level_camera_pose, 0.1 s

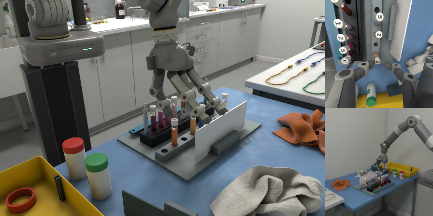R 24 300 624, 10 99 -10, 70 -14 -70, 27, tips 0 -26 176, 30 124 158, 0 24 178, -30 124 158. Camera 435, -1 42 91, 100 2 0
R506575406510599490570486430027t500500500i500500500m500500500r500500500

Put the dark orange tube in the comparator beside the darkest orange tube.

R506576406510599490570486430027t500501500i500501499m500499500r500501499
